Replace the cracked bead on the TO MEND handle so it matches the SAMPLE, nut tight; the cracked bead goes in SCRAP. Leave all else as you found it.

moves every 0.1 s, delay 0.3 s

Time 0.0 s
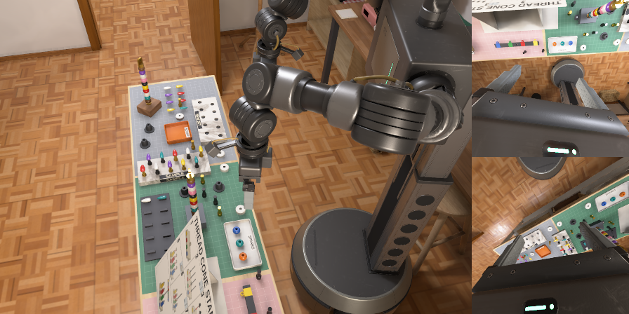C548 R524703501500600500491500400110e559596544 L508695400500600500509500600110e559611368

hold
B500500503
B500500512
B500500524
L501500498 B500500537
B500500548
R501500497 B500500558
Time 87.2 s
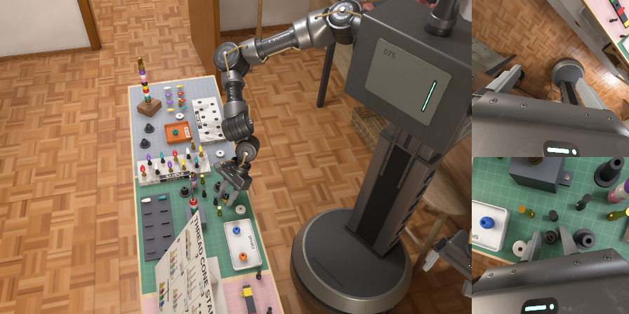C548 R490791460464588470437500577027e497702537 L606695335500600500438500578110e665611347

hold
R500489500
R500478500501499500500e493485499
R499462499501497500500
R498453498501495500500
R495445495500494500500
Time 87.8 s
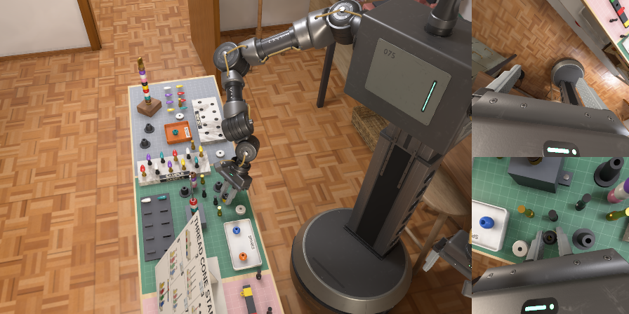C548 R490789460464588470437500577024e496699538 L606695335500600500438500578110e665611347

R491443492500493500500
R486443488500493500500
R481445484500493500500
R477447481500493500500e492464492
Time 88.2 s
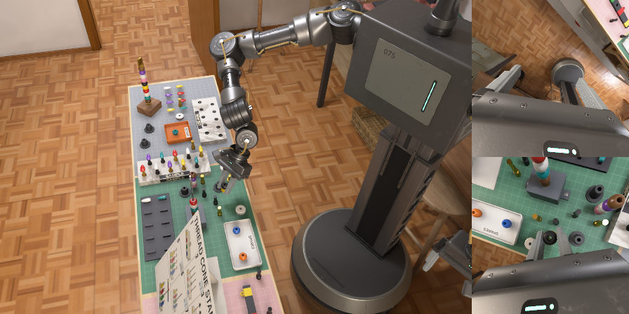C548 R489770459466588468432500573024e492688538 L606695335500600500438500578110e665611347

R475449480501493500500e493465489
R474450479501493500500
R474452479500493500500
R474457480500494500500
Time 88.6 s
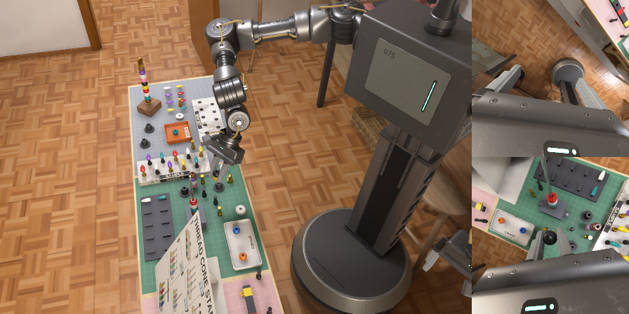C548 R481749452469588465425500566024e489675535 L606695335500600500438500578110e665611347

R477464482500495500500
R480478484500496500500
R484493487500497501500
R489506491
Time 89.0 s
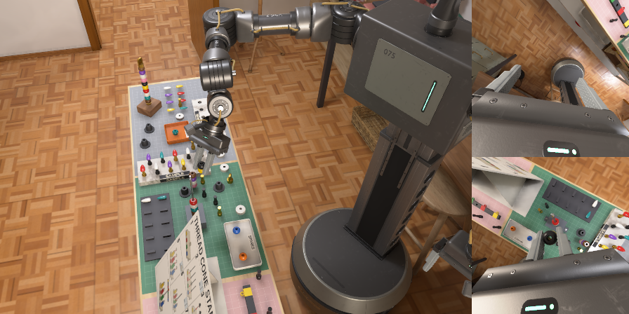C548 R471732445472589463419500559024e488665530 L606695335500600500438500578110e665611347

R494512496
R498510499499500500500
hold
hold
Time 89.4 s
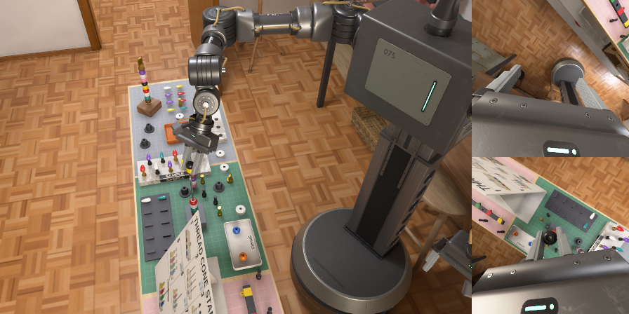C548 R466730440473589462417499556024e488665527 L606695335500600500438500578110e665611347

hold
hold
R500503500
R499506501
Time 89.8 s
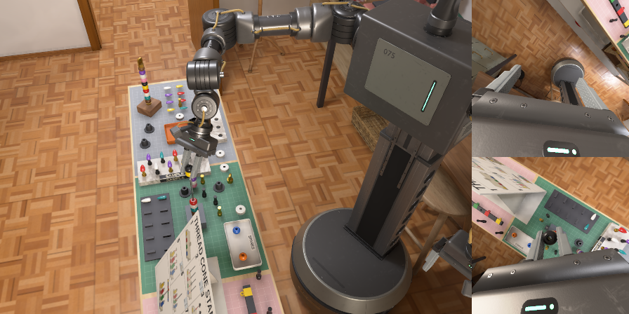C548 R465731440473588461417500556024e488666527 L606695335500600500438500578110e665611347

R500509501
R500510501
R500515500
R500522500
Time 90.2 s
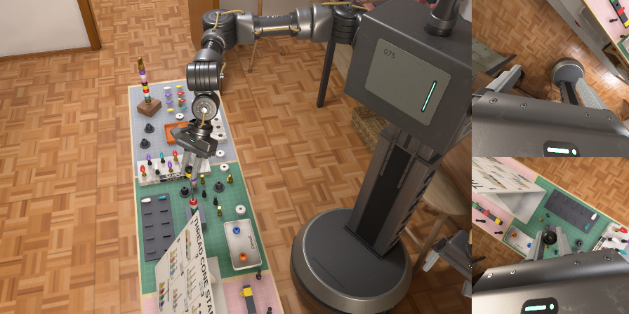C548 R465733440473588461417500556024e488667527 L606695335500600500438500578110e665611347

R500533500
R500542500
R500546501
R500544500
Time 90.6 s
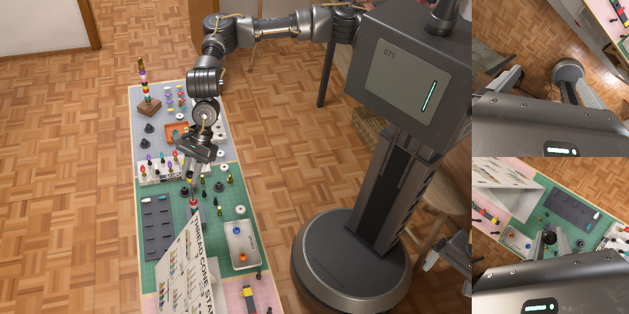C548 R465741440473588461417500556024e489672527 L606695335500600500438500578110e665611347

R500535501500500500500
R501525500
R501515500
R500509500500500500513
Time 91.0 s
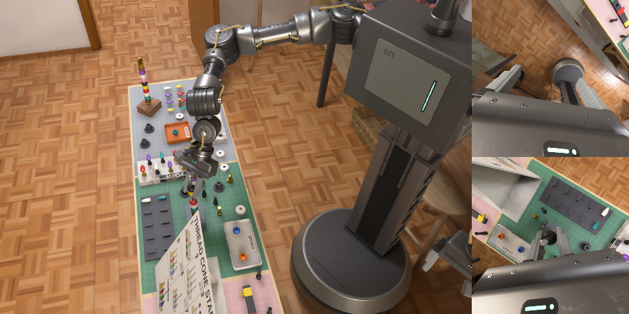C548 R465758440474588461417500556024e490682526 L605695335500600500438500578110e665611347

R500504500
hold
hold
hold
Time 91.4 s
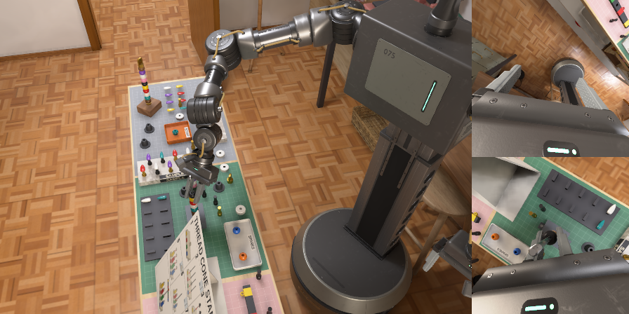C548 R465762440474588461417500556024e491684526 L606695335500600500438500578110e665611347

hold
R504498507501500500500
R509497515502501499500
R512496523505502496500
R512496526507503494500e497487506
R506498527509504493500e498489502
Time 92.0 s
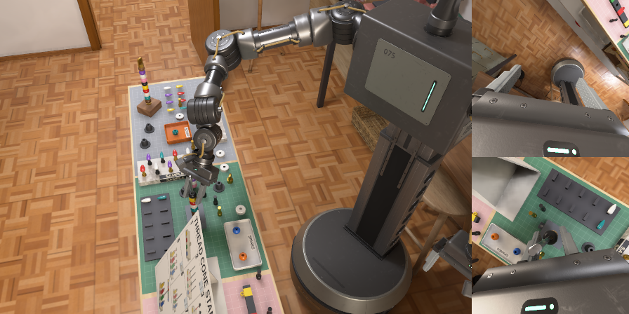C548 R466763440474589462417500556037e491684526 L606695335500600500438500578110e665611347

R500503528510504493500e498490499
R493509531511504492500e499495498
R490513536512505491500
R488514540513506489500
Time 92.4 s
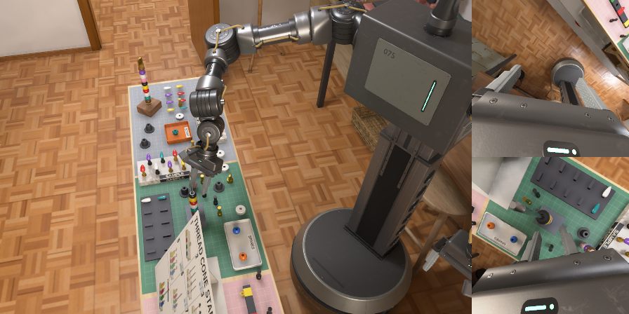C548 R469761451479593471420500560037e490680530 L606695335500600500438500578110e665611347

R489515541514506489500
R491515537512505489500
R492514531510505491500
R494513523507503494500
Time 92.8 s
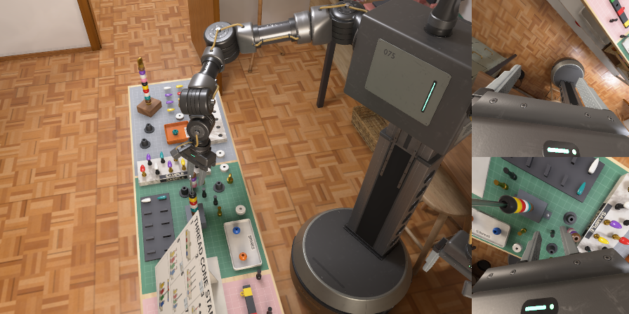C548 R466765463488598485423500564037e490679529 L606695335500600500438500578110e665611347

R496511515
R498507508501500500500
hold
hold
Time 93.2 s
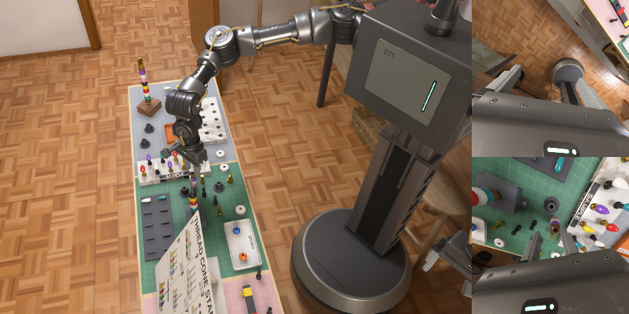C548 R463771476500600500427500569037e490680525 L606695335500600500438500578110e665611347

hold
R500511499
R500523499
R500536500
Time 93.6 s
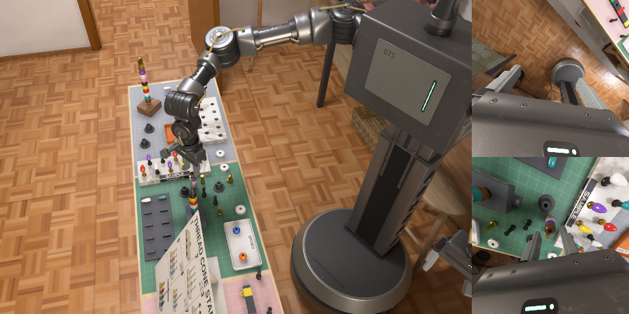C548 R462773477500600500427500569037e490681526 L606695335500600500438500578110e665611347

R500540500
R500536500
R500527500
R500514500
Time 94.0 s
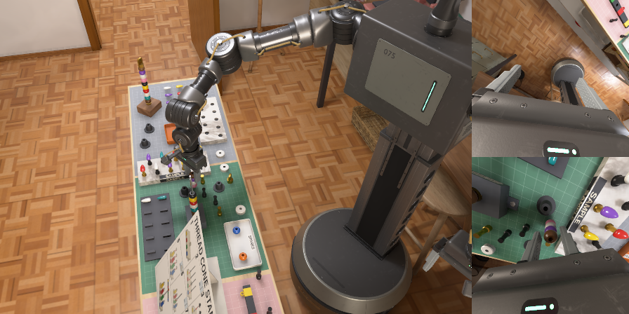C548 R462784477500600500428500569037e492687522 L606695335500600500438500578110e665611347

hold
hold
R499500500500500500463
R499500500
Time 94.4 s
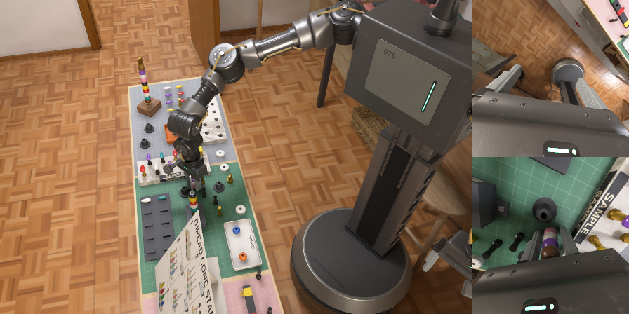C548 R463792477500600500428500569037e493692520 L606695335500600500438500578110e665611347

hold
hold
hold
hold
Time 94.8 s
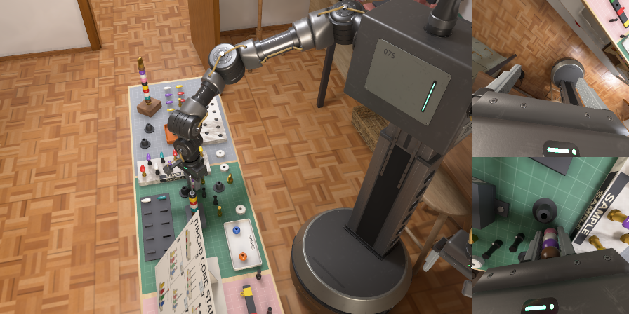C548 R462792477500600500427500569025e494692519 L606695335500600500438500578110e665611347

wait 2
R500490499
R501480498
R501466494500499500500
R503458491500497500500
R502450484500496500500
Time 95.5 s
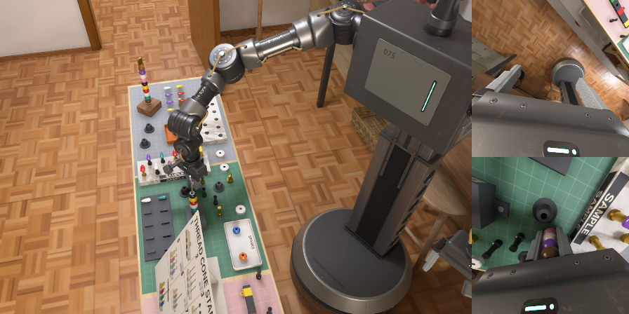C548 R462789477500600500427500569025e493690520 L605695335500600500438500578110e665611347

R503449479500496500500e494467491
R503450474500496499500e495460481
R503450471500496499500e497454476
R503451470500496500500e500451474
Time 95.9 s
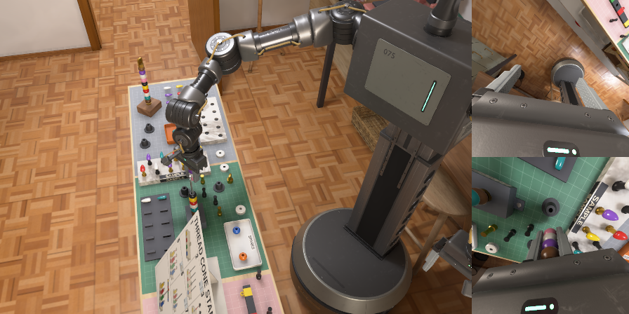C548 R463776474499600500425500567025e491683522 L606695335500600500438500578110e665611347

R504451470500496500500e503451473
R504451471500496500500e507455471
R503451470500496500500e509460471
R503456471500496500500e511465470
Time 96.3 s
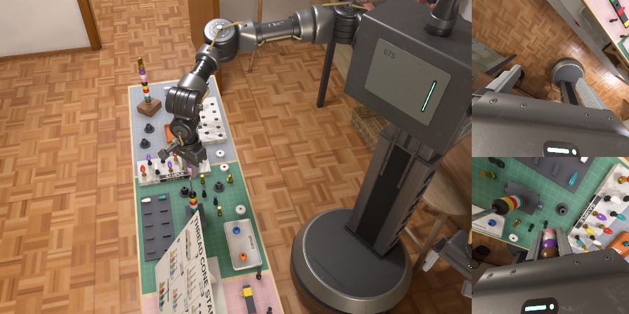C548 R464756463500600500422500563025e490666514 L606695335500600500438500578110e665611347

R503461471500497500500
R503473474500497500500
R502483478
R502497484
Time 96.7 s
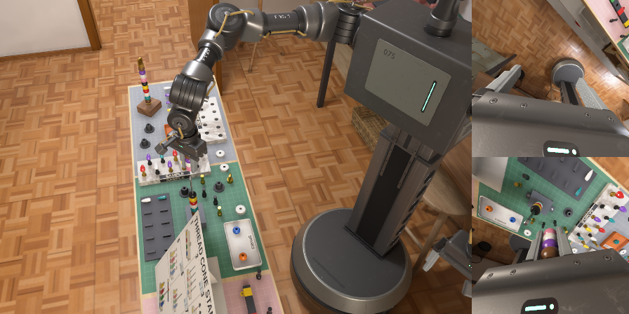C548 R465738452500600500419500558025e493650503 L606695335500600500438500578110e665611347

R501505490
R501507495
hold
hold
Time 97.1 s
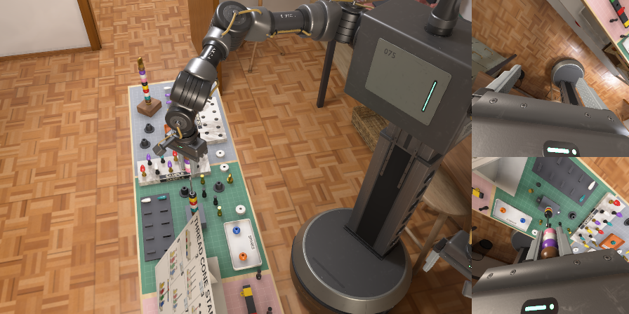C548 R466731442500600500417500556025e497646493 L606695335500600500438500578110e665611347

R500500500
hold
hold
R500503501
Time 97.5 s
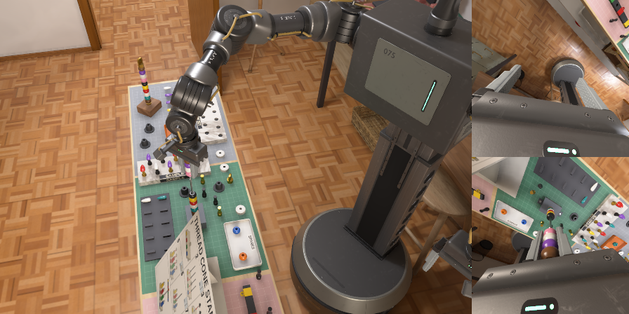C548 R466732441500600500417500556025e497647493 L606695335500600500438500578110e665611347

R500506501
R500509501
R500510500
R500516500
R500522500
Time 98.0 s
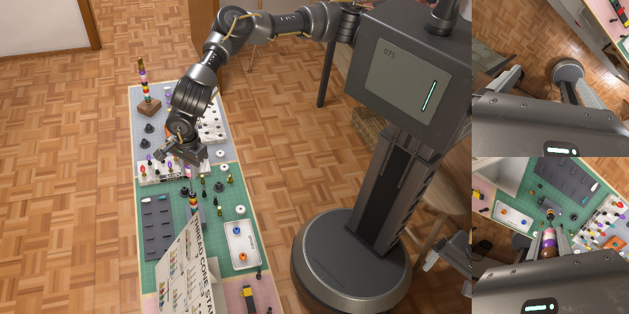C548 R466734441500600500417500556025e497648493 L606695335500600500438500578110e665611347

R500532500
R500537500
R500535500
R500526500
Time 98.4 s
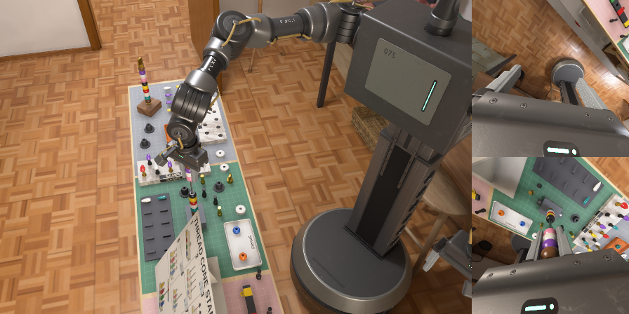C548 R466740441500600500417500556025e496653492 L606695335500600500438500578110e665611347

R500517500
R500510501500500500512
hold
hold
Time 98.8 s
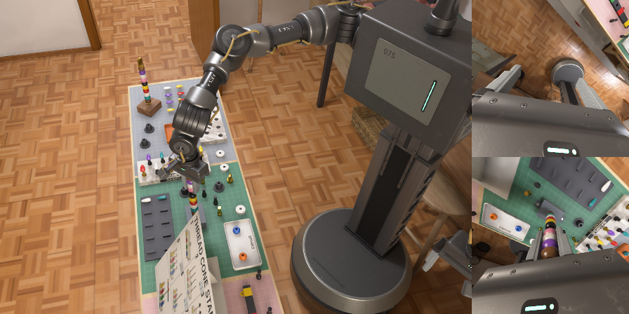C548 R466752441500600500417500556025e496660490 L605695335500600500438500578110e665611347

hold
hold
hold
R500490500
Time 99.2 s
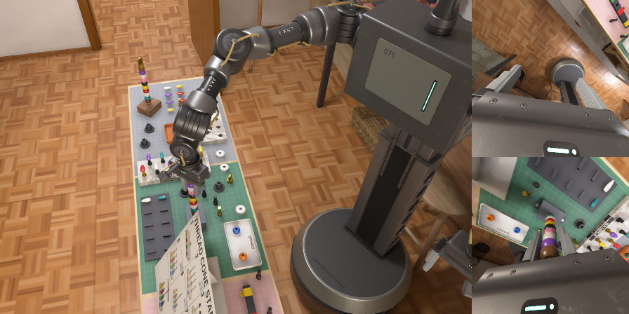C548 R466755442500600500417500556037e497662490 L606695335500600500438500578110e665611347

R500479500
R500464500500501500500
R502457502
R503454503500502500500
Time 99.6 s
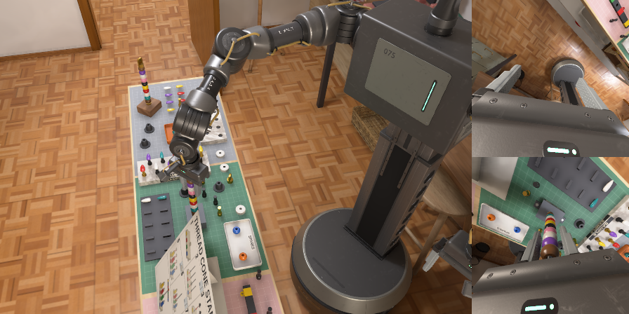C548 R466751441500600500417500556037e496659491 L605695335500600500438500578110e665611347

R505459506
R507473511e498476515
R510489516501501500500e496483520
R515508522501502500500e493493525
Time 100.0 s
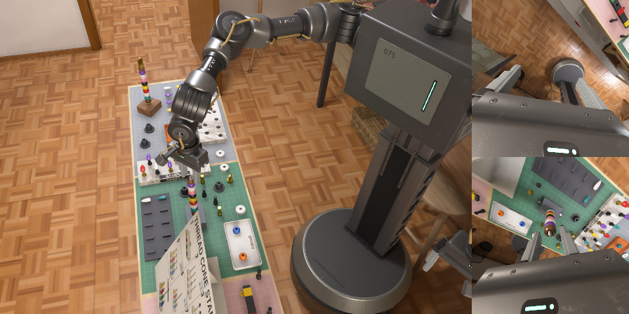C548 R467736442500600500418500558037e496651493 L606695335500600500438500578110e665611347

R518522527
R521534531500502499500
R522540532500502499500
R523544533500502500500
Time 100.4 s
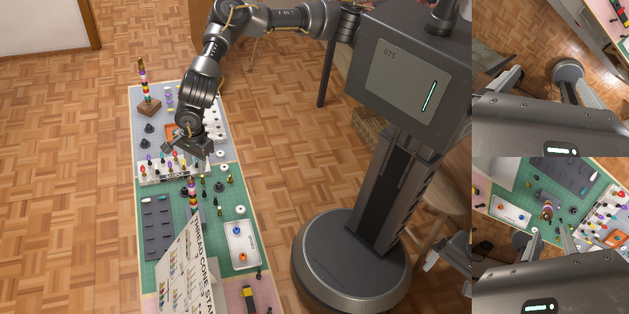C548 R472735450499600501419499559037e493645504 L606695335500600500438500578110e665611347

R523544532500502500500
R523544532500503500500
R522543531
R522544532500502500500
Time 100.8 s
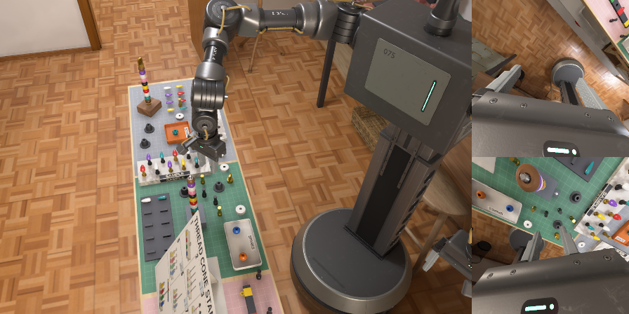C548 R481751462500600501421499561037e490654516 L605695335500600500438500578110e665611347

R522544532500502500500
R520541529499502500500
R517536524499502500500
R512528517
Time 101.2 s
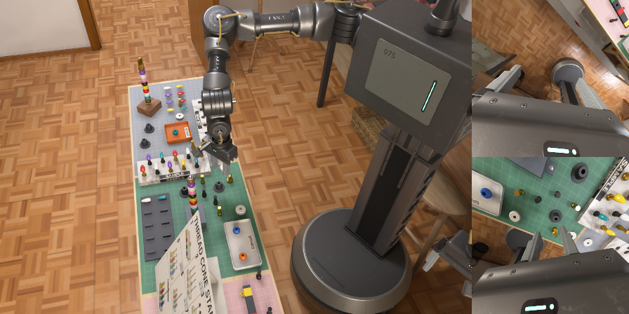C548 R489768475500600501423499564037e488665525 L606695335500600500438500578110e665611347

R508520511
R503510504
R501504502
hold
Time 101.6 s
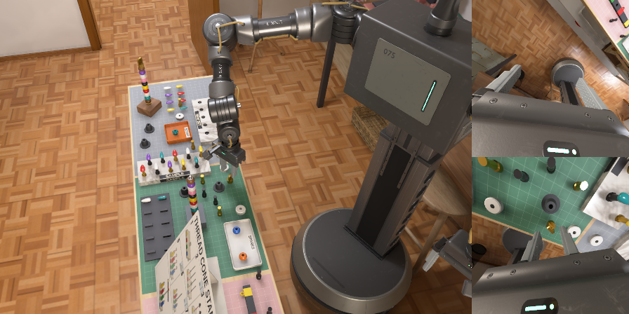C548 R494780482500600500424500565037e489673530 L606695335500600500438500578110e665611347

hold
R500511500
R500522500
R501528500
R500524500
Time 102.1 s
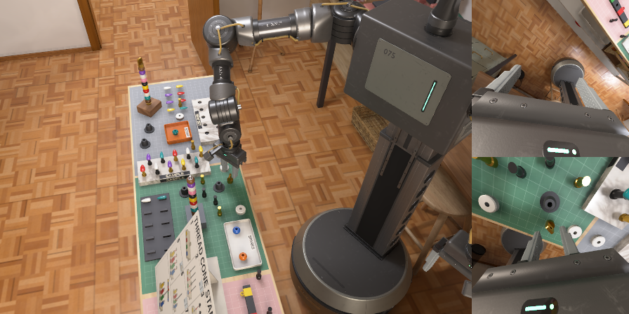C548 R495782482499600500424500565037e489674530 L606695335500600500438500578110e665611347

R500515500
R500506500500500500500
hold
R500499500500500500463
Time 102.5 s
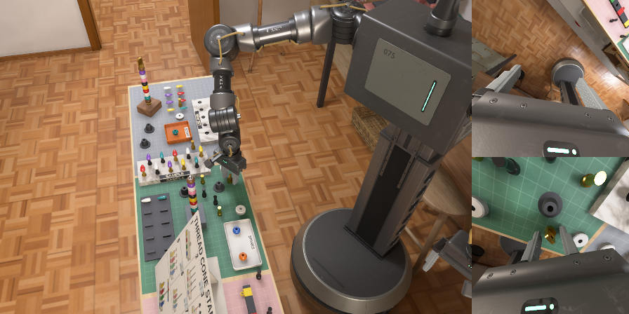C548 R495791482500600500424500565037e490681528 L605695335500600500438500578110e665611347

hold
hold
R500500500
hold
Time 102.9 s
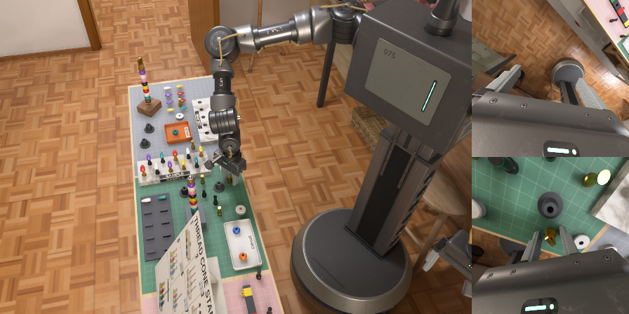C548 R495791482500600500424500565025e490681528 L606695335500600500438500578110e665611347

hold
R500490500500499500500
R500477500500496500500
R499461498500491500500
R498450497500485499500
R494444491500481499500e496458499
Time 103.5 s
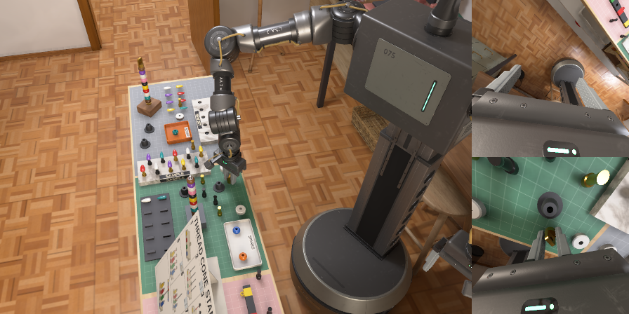C548 R495789482500600500424500565021e490678529 L605695335500600500438500578110e665611347

R489443484501479500500e497458492
R483447476501479500500e499462485
R479450469500479500500
R475454465500479500500
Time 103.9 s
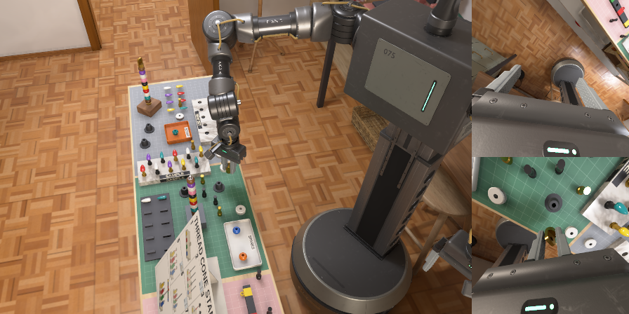C548 R493771480500600499412500548021e488664530 L606695335500600500438500578110e665611347

R474458462500479500500
R473458461500479500500
R473459461500479500500
R473461461500479500500
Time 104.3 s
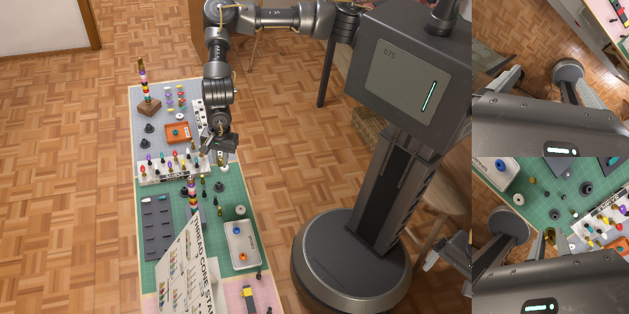C548 R485752469500600500402500521021e489652521 L606695335500600500438500578110e665611347

R473464461500480500500
R475473465500482501500
R479483470500486501500
R485496479500491501500
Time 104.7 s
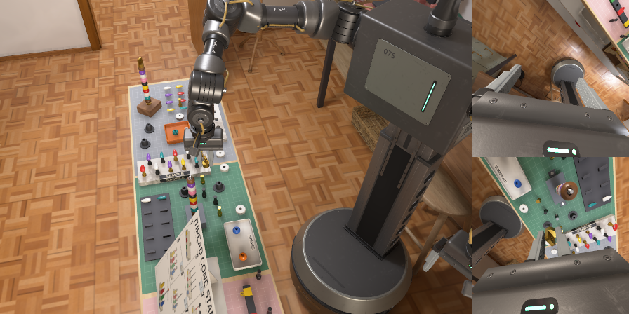C548 R474736453501600500400501493021e493643505 L606695335500600500438500578110e665611347

R490504486
R495507494
hold
hold
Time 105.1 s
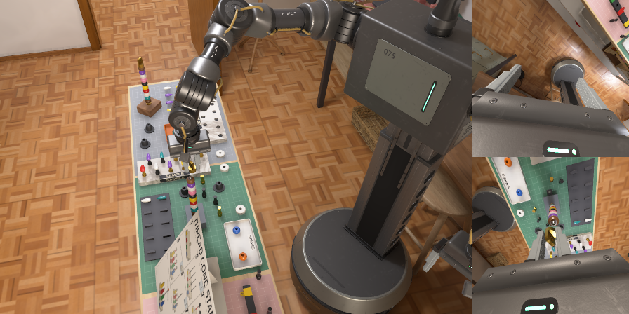C548 R467731442500600500403500477021e498643493 L606695335500600500438500578110e665611347

hold
hold
R500504500
R500509501
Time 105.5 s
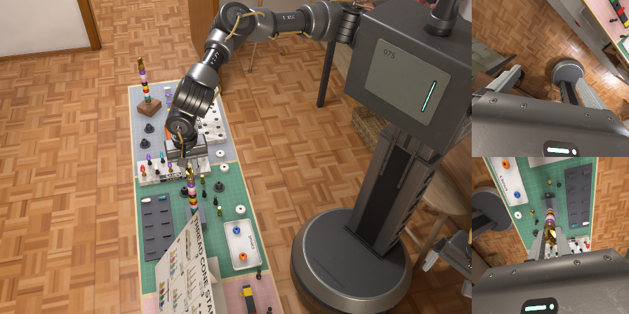C548 R466732441500600500403500477021e498644492 L605695335500600500438500578110e665611347

R500510501
R500506501500504500500
R500503500500523500500
R500501500500544500500
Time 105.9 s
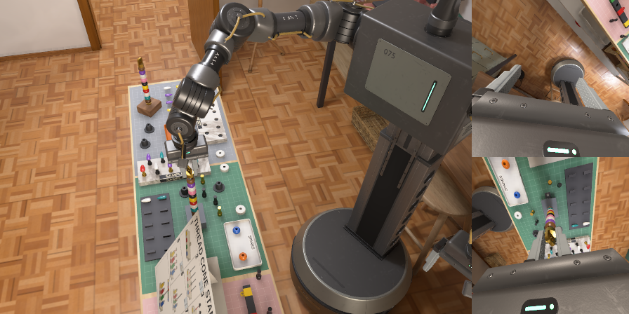C548 R466734442500600500403500477021e497645492 L606695335500600500438500578110e665611347

R500501500500557500500
R500500500500561500500e499505500
R500500500500562500500
R500500500500562500500e500500500
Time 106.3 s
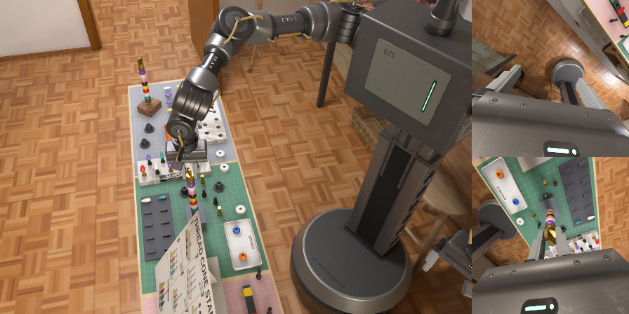C548 R466735441500600500401500514021e497649492 L606695335500600500438500578110e665611347

R500500500500562500500e500500500
R500500500500562500500e500498501
R500500500500562500500e500500500
R500500500500561500500e500500500
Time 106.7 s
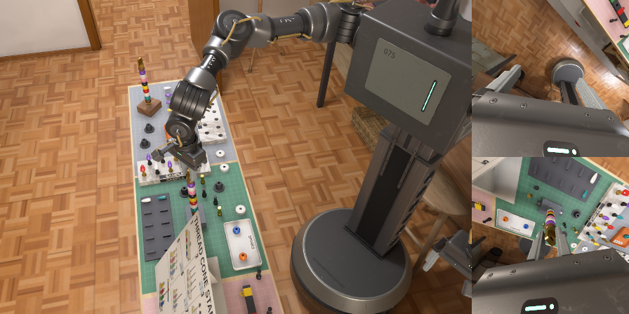C548 R466735442500600500442500581021e497649492 L606695335500600500438500578110e665611347

R500500500500562500500e500500500
R500500500500562500500e500500500
R500500500500562500500e500500500
R500500500500562500500e500500500
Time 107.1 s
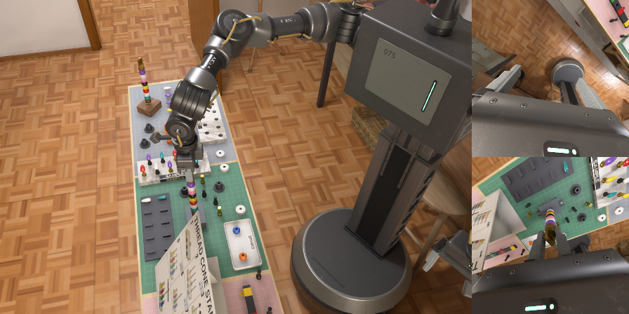C548 R466736442500600500519500598021e497649492 L606695335500600500438500578110e665611347

R500500500500562500500e500500500
R500500500500562500500e500500500
R500500500500562500500e500499500
R500500500500562500500
